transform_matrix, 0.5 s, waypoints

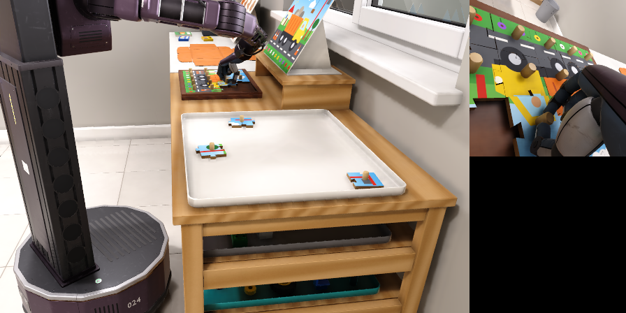R 511 -129 769, 0 5 -100, -20 98 5, 3, tips 15 27 90, 16 47 92, 6 38 54, -8 35 49, -18 34 44. Base. Camera -456 -1192 1161, 62 65 -43, 73 -68 2
matrix: -0.979 -0.205 -0.003 0.511 -0.205 0.978 0.049 -0.129 -0.007 0.049 -0.999 0.769; gripper: 0.003; thumb: 0.015 0.027 0.090; index: 0.016 0.047 0.092; middle: 0.006 0.038 0.054; ring: -0.008 0.035 0.049; little: -0.018 0.034 0.044
base: 0.000 0.000 0.000

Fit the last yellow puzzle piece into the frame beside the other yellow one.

matrix: -0.981 -0.196 -0.004 0.511 -0.196 0.979 0.050 -0.129 -0.006 0.050 -0.999 0.765; gripper: 0.005; thumb: 0.015 0.025 0.090; index: 0.016 0.049 0.092
